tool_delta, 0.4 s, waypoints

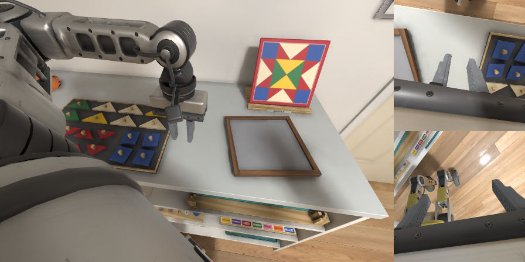R 378 195 -84, 0 100 0, 78 0 -63, 110. L -36 307 267, 0 100 -6, -97 1 23, 29. Base. Head 39 47. Camera 1254, 0 74 68, 100 0 0

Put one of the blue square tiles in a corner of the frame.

R500500500500500500500 L507640543500506478500 B500500500 E500500
